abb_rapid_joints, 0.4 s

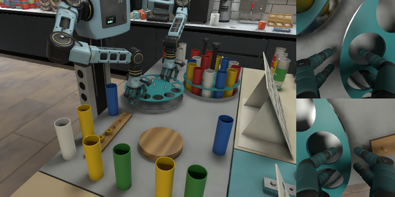R joints 59 52 -88 114 -117 78 -23, 389 -178 53, 0 0 -100, -4 -100 0, 32, tips 19 -24 131, 19 24 131, -19 24 130, -19 -23 131. L joints 86 35 -116 107 -103 64 -16, 401 116 52, 0 0 -100, -5 -100 0, 49, tips 19 33 131, 19 -33 131, -19 -32 131, -19 32 131. Torso joints 756. Base. Camera 969 -907 593, -50 71 -50, 82 58 0
T_ROB_R: MoveAbsJ [59.5,51.9,-87.5,114.2,-116.6,78.2,-22.8], vmax, fine, tool0;
T_ROB_R: g_MoveTo 31.5;
T_ROB_R: Set_thumb [18.8,-23.8,130.6];
T_ROB_R: Set_index [18.6,23.9,130.9];
T_ROB_R: Set_middle [-18.6,23.8,130.5];
T_ROB_R: Set_ring [-18.6,-23.1,130.8];
T_ROB_L: MoveAbsJ [85.6,35.0,-116.3,107.4,-103.5,63.7,-16.2], vmax, fine, tool0;
T_ROB_L: g_MoveTo 49.0;
T_ROB_L: Set_thumb [18.6,32.7,131.1];
T_ROB_L: Set_index [18.6,-32.5,130.8];
T_ROB_L: Set_middle [-18.6,-31.9,131.3];
T_ROB_L: Set_ring [-18.6,32.3,131.0];
Set_torso [756.3];
Set_base [0.0,0.0,0.0];

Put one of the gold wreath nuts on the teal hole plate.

T_ROB_R: MoveAbsJ [60.3,52.4,-86.7,115.1,-115.0,79.2,-23.1], vmax, fine, tool0;
T_ROB_R: g_MoveTo 37.7;
T_ROB_R: Set_thumb [18.8,-27.4,130.9];
T_ROB_R: Set_index [18.6,26.5,131.1];
T_ROB_R: Set_middle [-18.6,26.4,130.7];
T_ROB_R: Set_ring [-18.6,-27.0,130.8];
T_ROB_L: MoveAbsJ [86.7,35.7,-115.7,108.6,-102.5,64.8,-16.3], vmax, fine, tool0;
T_ROB_L: g_MoveTo 50.1;
T_ROB_L: Set_thumb [18.6,32.6,131.3];
T_ROB_L: Set_index [18.6,-33.2,130.7];
T_ROB_L: Set_middle [-18.6,-33.0,130.6];
T_ROB_L: Set_ring [-18.6,33.2,131.0];
Set_base [-0.1,0.1,0.0];
